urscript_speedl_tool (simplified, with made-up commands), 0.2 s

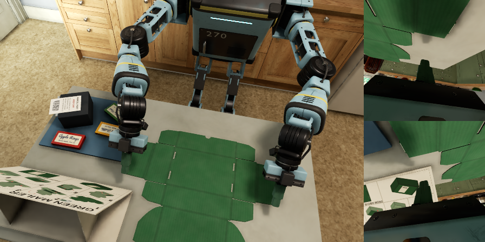R -158 740 341, -14 76 -64, 98 0 -21, 0. L 314 745 242, -14 75 -65, 98 0 -21, 0. Base. Camera 1714, 3 81 59, 100 -3 0

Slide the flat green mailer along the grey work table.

right: speedl(in_tool([0.040, 0.009, 0.050, 0.00, 0.00, 0.00]), a=5)
right: rq_move(254)
left: speedl(in_tool([0.043, 0.005, 0.046, 0.00, 0.00, 0.00]), a=5)
left: rq_move(255)
set_base([0.000, 0.000, 0.00])
